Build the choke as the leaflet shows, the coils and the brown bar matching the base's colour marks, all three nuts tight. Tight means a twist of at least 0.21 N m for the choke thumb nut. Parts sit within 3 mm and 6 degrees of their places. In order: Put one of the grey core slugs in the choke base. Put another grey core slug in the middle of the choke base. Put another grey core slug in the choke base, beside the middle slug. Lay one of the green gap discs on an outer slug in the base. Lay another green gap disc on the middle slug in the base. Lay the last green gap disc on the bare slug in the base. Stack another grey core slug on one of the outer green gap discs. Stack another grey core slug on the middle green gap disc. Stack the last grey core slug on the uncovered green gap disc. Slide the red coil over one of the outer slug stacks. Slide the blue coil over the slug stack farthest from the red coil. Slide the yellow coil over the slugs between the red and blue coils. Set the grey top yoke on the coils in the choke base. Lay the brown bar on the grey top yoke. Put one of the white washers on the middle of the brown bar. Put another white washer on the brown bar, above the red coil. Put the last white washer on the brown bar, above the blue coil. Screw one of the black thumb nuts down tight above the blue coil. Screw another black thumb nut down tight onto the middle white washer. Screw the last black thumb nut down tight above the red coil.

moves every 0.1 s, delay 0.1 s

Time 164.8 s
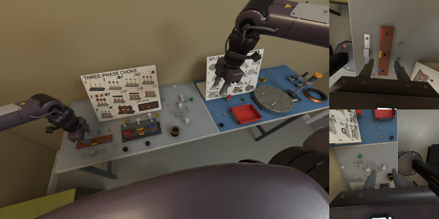C556 R562602344500600500524500403043e608524287 L396659309500600500476500597056e376548250

hold
hold
R499499499 L499499499
hold
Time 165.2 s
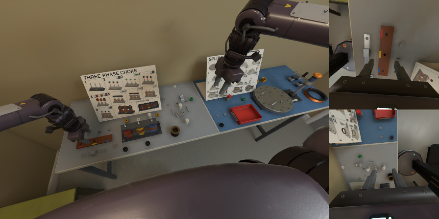C556 R562602344500600500524500403043e608524287 L396659310501600500476500597056e376548250

hold
hold
L501511500
L501524500
L500533500
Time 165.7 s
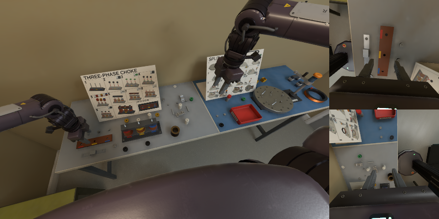C556 R561602344500600500524500403043e608523288 L395661310501600500476500597056e376549251

L500536501
L501528500
L501515499e504514504
L500505498e501510500
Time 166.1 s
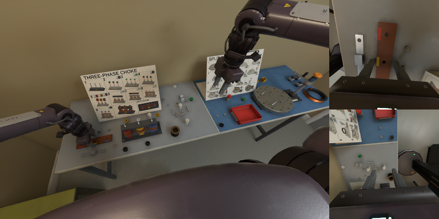C556 R561602344500600500524500403043e608523288 L396674310501600500476501597056e380556256

L499501497e501504501
hold
hold
L500500500500500500477
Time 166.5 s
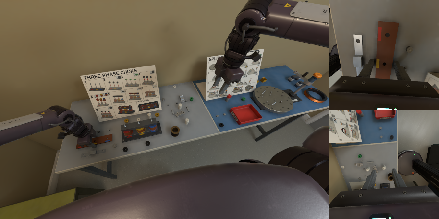C556 R561602344500600500524500403043e608523288 L396677310501600500476500597056e379558255

hold
hold
hold
L500499498
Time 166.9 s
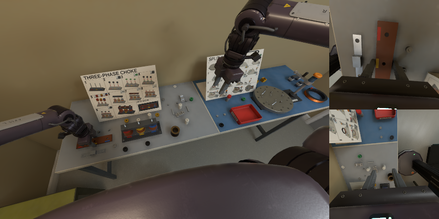C556 R561602344500600500524500403043e608523288 L396677310500600500476500597043e379558255

hold
L500497499
L500488499
L500477499
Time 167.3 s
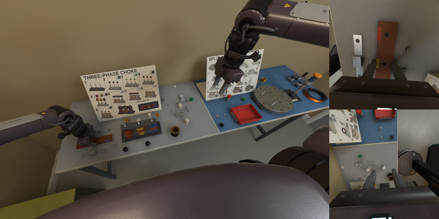C556 R561602344500600500524500403043e608523288 L396677310501600500476500597044e379558255

L501464499
L502455499
L509453499
L517456499e499480498
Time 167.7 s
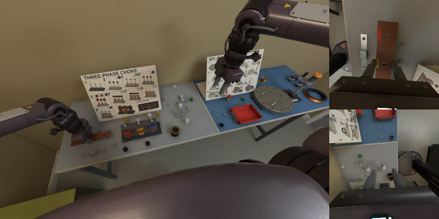C556 R561602344500600500524500403043e608523287 L396662310500600501476500597044e376552250

L528461501
L537468502
L543476502
L546483502
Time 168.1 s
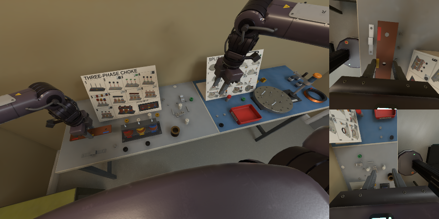C556 R561602344500600500524500403043e608524288 L407645311500600500476500597044e376545251

L548490501
L549495501e521498530
L549496501500501500500
L549496502
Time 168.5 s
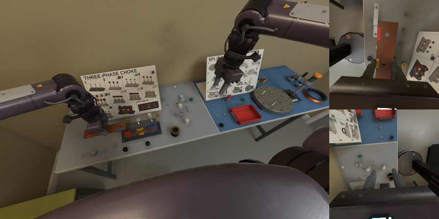C556 R561602344500600500524500403043e608523288 L429640312500600500476500597044e383543261

L550496502e529496531
L549497501e532490530
R500500498 L548497501e532494527
L545497501e532501524
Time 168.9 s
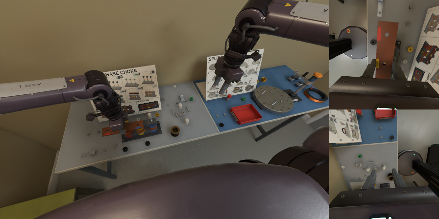C556 R561602344500600500524500403043e608523287 L451639313500600500477500597044e395541274

L536497501e526502518
L524497500
L511498499
L502499498
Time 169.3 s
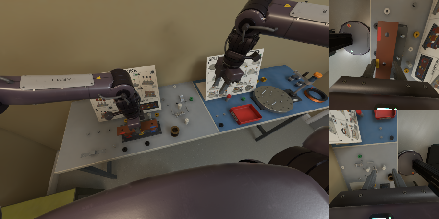C556 R561602344500600500524500403043e607523287 L467638314500600500477500597044e406541282

hold
hold
hold
hold
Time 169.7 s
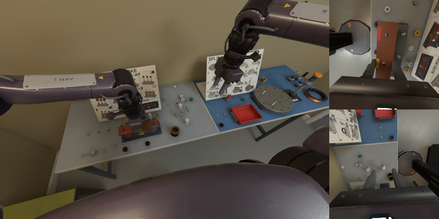C556 R561602344500600500524500403043e608523287 L468638314500600500477500597044e407541282

L497501505
L494503513
L491506520
L489508524
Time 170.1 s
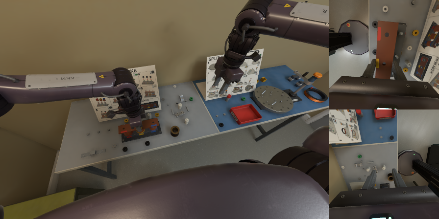C556 R561602344500600500524500403043e607523288 L467638316500600500477500597044e407542283

L491509520
L495509512
L498508504
L499507500
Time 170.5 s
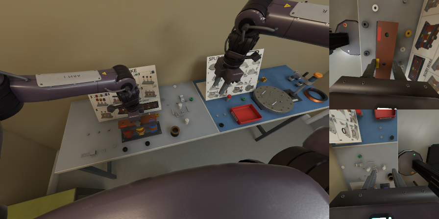C556 R561602344500600500524500403043e608523287 L464643326500600500477500597044e410544284

L499506498
L499507498
L499511499
L499514499
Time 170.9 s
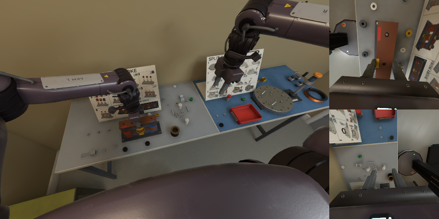C556 R561602344500600500524500403043e608523287 L463647326500600500477500597044e410546284

L499510499
L499505499500499500510
hold
L499501499
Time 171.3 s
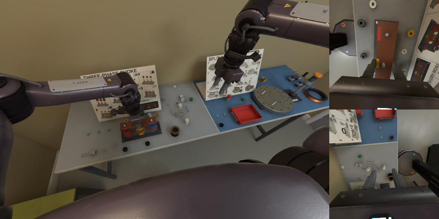C556 R561602344500600500524500403043e608523287 L463651326500600500477500597044e411549285

hold
hold
hold
hold
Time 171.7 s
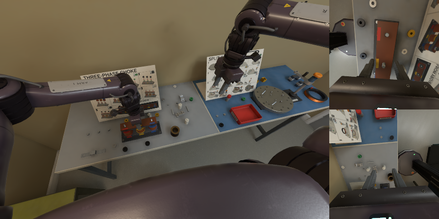C556 R561602344500600500524500403043e608523287 L463652326500600500476500597054e411549285

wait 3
L499499498
hold
hold
L499487498e500491500
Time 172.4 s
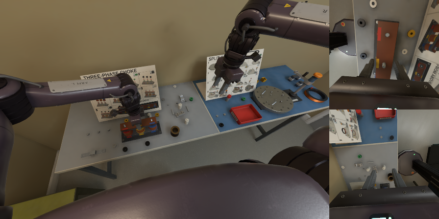C556 R561602344500600500524500403043e608523287 L463651326500600500476500597054e411549285

L498474500500501500482e499484499
L496469507500502500500e500482499
L492473516500503500500
L488490531500505500500
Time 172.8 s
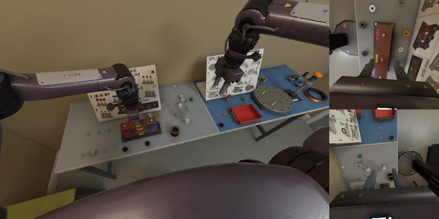C556 R561602344500600500524500403043e608523287 L462641329500600500478500598048e410543284

L485511539500506500500
L486531533500505500500
L490541524501504500500
L494538513
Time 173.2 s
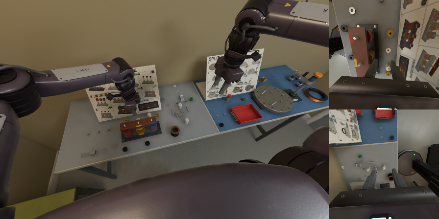C556 R561602344500600500524500403043e607523287 L456648344500600499486501599036e417545287

L497528506501501500500
L498515501501501500500
hold
hold
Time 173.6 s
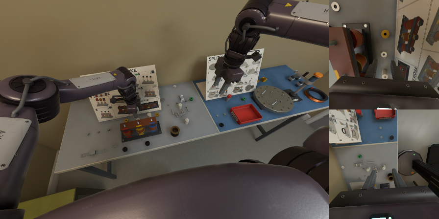C556 R561601344500600500524500403043e608523287 L455658347500600500488500599036e422554289

hold
L500511499
L500523499
L500533498
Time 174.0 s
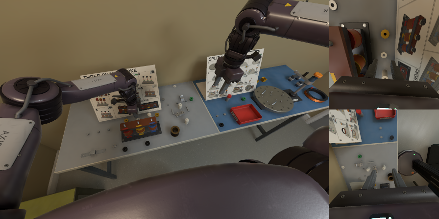C556 R561601344500600500524500403043e608523287 L456662347500600500488500599036e423555289

L500536498e521525502
L500528498e519519500
L499515499
L499506498
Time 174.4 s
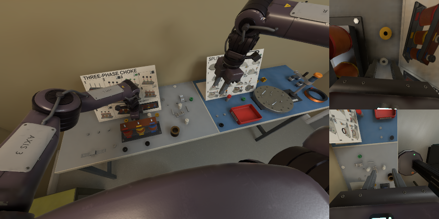C556 R561602344500600500524500403043e608523287 L456676347500600500488500599036e430565289

hold
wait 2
L499499498500500500481
hold
hold
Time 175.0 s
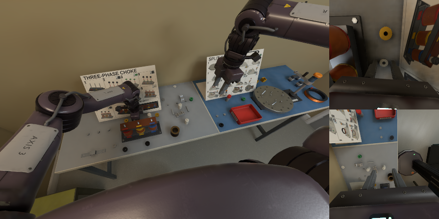C556 R561602344500600500524500403043e608523287 L456677347500600500488500599036e430566289

hold
hold
hold
L499497498
L499488498500500500493
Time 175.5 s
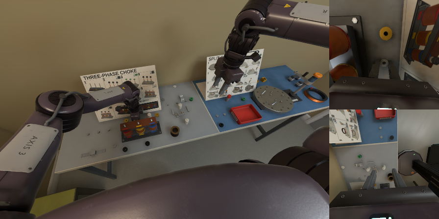C556 R561602344500600500524500403043e608523287 L456677347500600500488500599023e430566289

L499478498
L499466498500500500504
L499456498
L501451494
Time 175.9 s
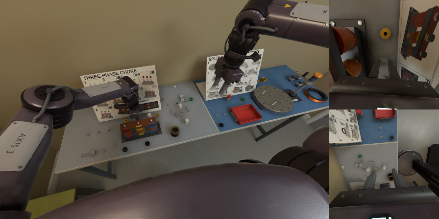C556 R561602344500600500524500403043e608523287 L456668347500600500488500599023e426560289

L503452489499499500500e488470499
L507456483499497500500
L511461475500496500500
L515471467500495500500
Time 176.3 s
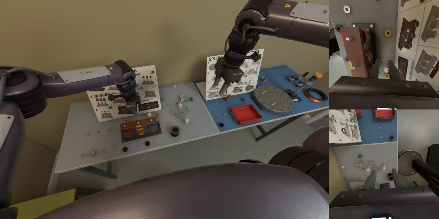C556 R561602344500600500524500403043e608523287 L458647343500600500486500599023e418546288

L517481463499494499500
L515489468499495500500
L510493478500497500500
L505496488
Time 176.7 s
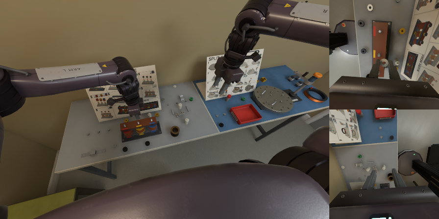C556 R561602344500600500524500403043e608523287 L464638331500600500479500598023e411542285

hold
hold
hold
L497506497e502500501
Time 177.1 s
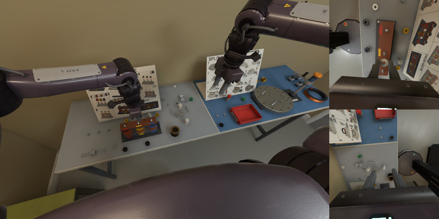C556 R561602344500600500524500403043e607523287 L466636327500600500477500597023e410542284

L494512497
L493515497
L494516498500499500500
L496513498
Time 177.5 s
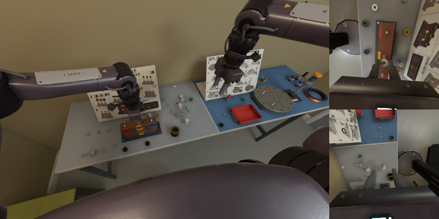C556 R561602344500600500524500403043e607523287 L464641326500600500477500597023e410543284

L498509498
L500506499
L500507498
L499509498
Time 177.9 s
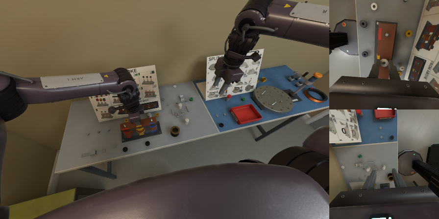C556 R561602344500600500524500403043e608523287 L463646326500600500476500597023e410546284

L499510499500500500510
L499506499
hold
hold
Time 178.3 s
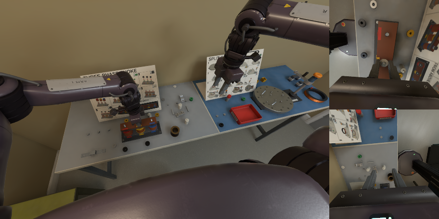C556 R561602344500600500524500403043e608523287 L463650326500600500476500597023e411548285

hold
hold
hold
hold
L499489498
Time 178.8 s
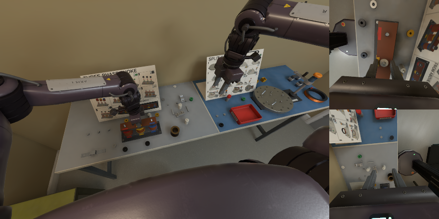C556 R561602344500600500524500403043e608523288 L463650326500600500476500597033e411548285

L497475498
L487464495
L476460491e481470486
L464465488e475467479
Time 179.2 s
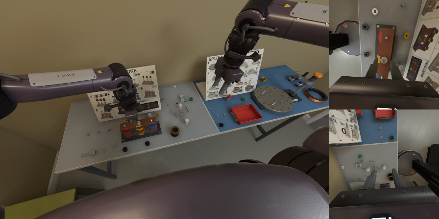C556 R561602344500600500524500403043e607523287 L459638325500600500476500597033e407543282

L455474485e471476474
L452478484
L453478484
L453478484
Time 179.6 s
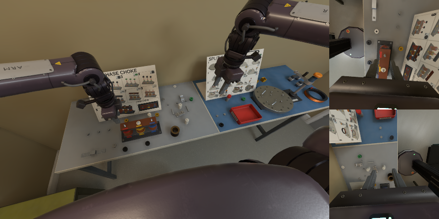C556 R561602344500600500524500403043e608523288 L443627320500600501476500597033e393531271

L453478484e478486467
L453478484e482483466
R500500498500501500493 L453478484e484488466
R497507500500503500500 L453478484
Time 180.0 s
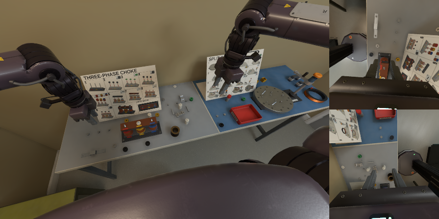C556 R561602344500600500523500403043e608523287 L420616313500600500476500597033e382526254

R494517502500506502500 L453478484
R491528505500511503500 L453479485
R489535507500514504500 L455480485e495493476
R488539508500515505500 L464483488e498491482
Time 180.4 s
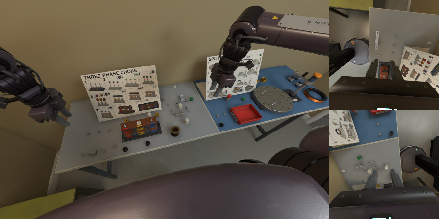C556 R558611346497600500511500401036e607526290 L399607306501600500476500597033e375526239

R489540508500516505500 L475487491e499496489
R489539507501516505500e496525512 L488493495
R488539508501515505500e499529510 L497497498
R489540509501516505500
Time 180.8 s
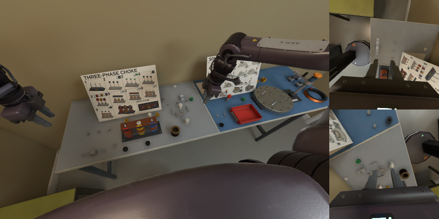C556 R553629350490599501487500401036e606534295 L390602304500600500476500597033e374524232

R489539509502516505500
R488538508503515505500 L500500498
R488536507502514504500
R491528505502512503500
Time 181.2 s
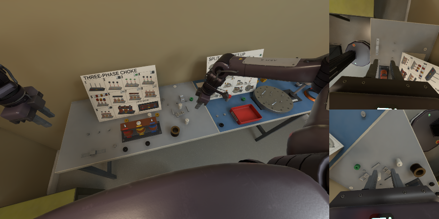C556 R548646354484599505466500406036e603544299 L389603303500600500476500597033e374523231

R494519504502508503500
R497509502501504502500
hold
hold
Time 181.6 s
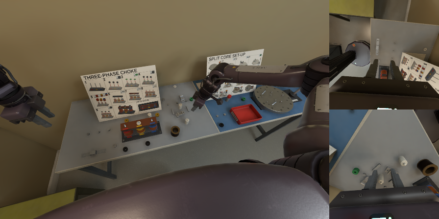C556 R545655356482598509454500411036e601549301 L389603303500600500476500597033e374524231

hold
hold
hold
L501500500
hold
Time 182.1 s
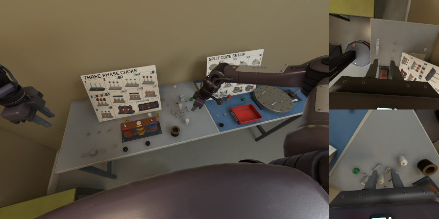C556 R545655356482598509454500411036e601549301 L389603303500600500476500597033e374524232

hold
hold
B502501500
B508502500
B517505500
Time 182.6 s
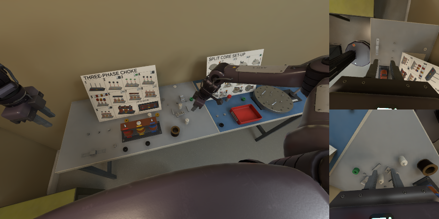C556 R545655356482598509454500411036e601549301 L390603304500600500476500597033e374523232

B526507500
B533509500
B539511500
B543512500
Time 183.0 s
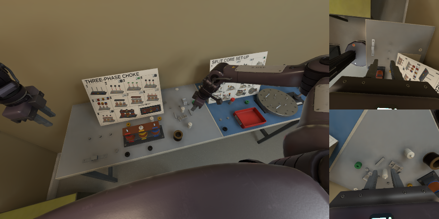C555 R545655357481598509454500411036e599549305 L389603305500600500476500597033e373523236

B544512500
B542512500
B540512500
B536511501
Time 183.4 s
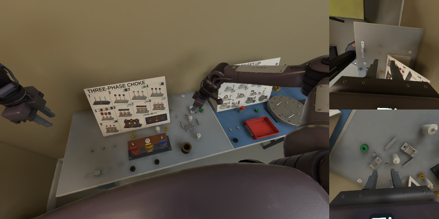C556 R545655356482598509454500411036e602549300 L390603304500600500476500597033e375523231

B531509501
B523506500
B515504500
B506502500
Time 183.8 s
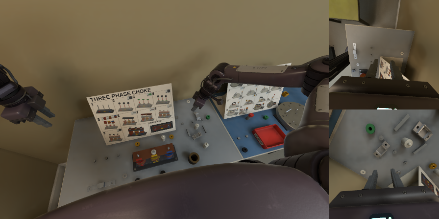C556 R546655356482598509454500411036e602549301 L390603303500600500476500597033e375523232

hold
hold
L501499499
hold
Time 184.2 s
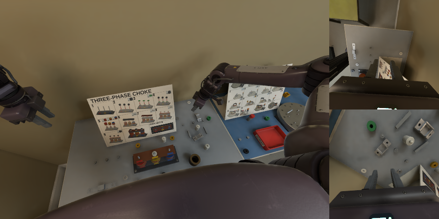C556 R545655356482598510454500411036e602549301 L390602303500600500476500597033e374524232

hold
hold
hold
hold
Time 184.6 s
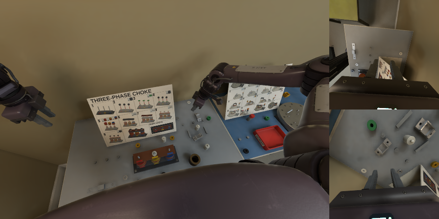C556 R545655356482598509454500411036e601549301 L390603304500600500476500597033e375523232

hold
R500498504501503501500
R499496510501507502500
R499494516501512503500
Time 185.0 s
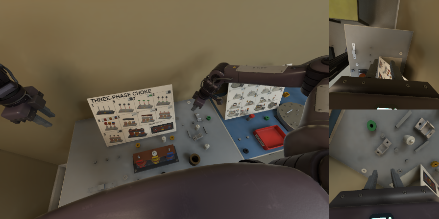C556 R545655356481598510454500411036e601549301 L390603304500600500476500597033e374523232

R499492520502515503500
R499491522503516504500
R499491522504516504500
R499492521504516503500
